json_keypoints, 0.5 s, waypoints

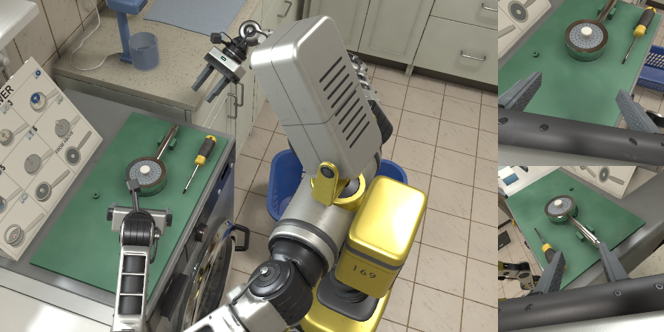R 515 -293 992, 29 78 -55, 94 -35 0, 50. L 454 99 965, 46 -58 -67, -86 -48 -18, 110. Base. Camera -57 604 1996, 26 -57 -78, -89 -46 3
{"right": {"points": [480.6, -387.5, 1057.4, 482.8, -281.1, 991.9, 548.2, -305.6, 991.6]}, "left": {"points": [398.2, 168.7, 1044.9, 398.1, 67.7, 953.0, 509.8, 130.1, 976.4]}, "base": [0.0, 0.0, 0.000]}

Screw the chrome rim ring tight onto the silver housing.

{"right": {"points": [480.7, -387.5, 1056.9, 483.1, -280.9, 991.8, 548.4, -305.6, 991.1]}, "left": {"points": [371.8, 202.9, 1036.3, 385.7, 84.0, 970.8, 486.2, 166.4, 971.4]}}
